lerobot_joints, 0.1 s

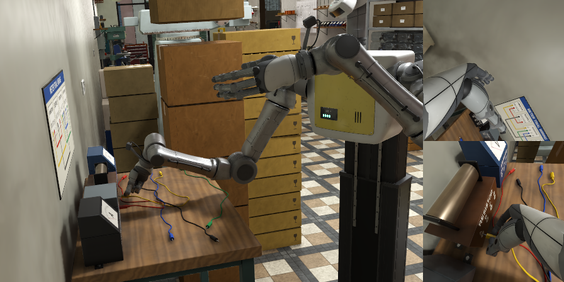R joints 21 17 30 87 -12 -86 108, 587 -638 37, 66 4 -75, -44 -79 -43, 0, tips 18 39 122, 19 62 123, 7 48 69, -11 46 62. L joints 59 44 -17 108 -119 59 -66, 646 21 540, 19 -98 -8, -95 -20 24, 104, tips 9 10 133, 25 -112 135, 7 -113 135, -11 -113 131. Torso joints 796. Base. Camera 1360 723 656, -65 -72 -27, -73 68 -6
{"right_j1.pos": 20.5, "right_j2.pos": 16.8, "right_j3.pos": 30.2, "right_j4.pos": 86.8, "right_j5.pos": -11.5, "right_j6.pos": -86.0, "right_j7.pos": 108.2, "right_grip.pos": 0, "right_thumb_x.pos": 17.8, "right_thumb_y.pos": 39.2, "right_thumb_z.pos": 122.2, "right_index_x.pos": 19.2, "right_index_y.pos": 61.9, "right_index_z.pos": 123.1, "right_middle_x.pos": 7.2, "right_middle_y.pos": 48.0, "right_middle_z.pos": 68.9, "right_ring_x.pos": -10.9, "right_ring_y.pos": 46.4, "right_ring_z.pos": 61.6, "left_j1.pos": 58.9, "left_j2.pos": 44.2, "left_j3.pos": -17.4, "left_j4.pos": 108.3, "left_j5.pos": -119.4, "left_j6.pos": 58.7, "left_j7.pos": -65.6, "left_grip.pos": 100, "left_thumb_x.pos": 8.8, "left_thumb_y.pos": 9.9, "left_thumb_z.pos": 133.1, "left_index_x.pos": 24.9, "left_index_y.pos": -112.5, "left_index_z.pos": 134.8, "left_middle_x.pos": 6.5, "left_middle_y.pos": -112.5, "left_middle_z.pos": 135.3, "left_ring_x.pos": -11.4, "left_ring_y.pos": -113.2, "left_ring_z.pos": 131.3, "t1.pos": 796.4, "forward.pos": 0.0, "left.pos": 0.0, "turn_left.pos": 0.0}

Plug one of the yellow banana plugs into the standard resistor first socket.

{"right_j1.pos": 20.7, "right_j2.pos": 16.9, "right_j3.pos": 30.2, "right_j4.pos": 86.5, "right_j5.pos": -11.5, "right_j6.pos": -85.8, "right_j7.pos": 108.3, "right_grip.pos": 0, "right_thumb_x.pos": 17.8, "right_thumb_y.pos": 43.3, "right_thumb_z.pos": 120.4, "right_index_x.pos": 19.8, "right_index_y.pos": 58.2, "right_index_z.pos": 121.5, "right_middle_x.pos": 7.2, "right_middle_y.pos": 48.0, "right_middle_z.pos": 69.9, "right_ring_x.pos": -10.9, "right_ring_y.pos": 46.4, "right_ring_z.pos": 61.7, "left_j1.pos": 58.9, "left_j2.pos": 44.2, "left_j3.pos": -17.4, "left_j4.pos": 108.3, "left_j5.pos": -119.4, "left_j6.pos": 58.6, "left_j7.pos": -65.6, "left_grip.pos": 100, "left_thumb_x.pos": 8.8, "left_thumb_y.pos": 9.9, "left_thumb_z.pos": 133.1, "left_index_x.pos": 24.9, "left_index_y.pos": -112.5, "left_index_z.pos": 134.8, "left_middle_x.pos": 6.5, "left_middle_y.pos": -112.5, "left_middle_z.pos": 135.3, "left_ring_x.pos": -11.4, "left_ring_y.pos": -113.2, "left_ring_z.pos": 131.3, "t1.pos": 796.4, "forward.pos": 0.0, "left.pos": -0.1, "turn_left.pos": 0.0}
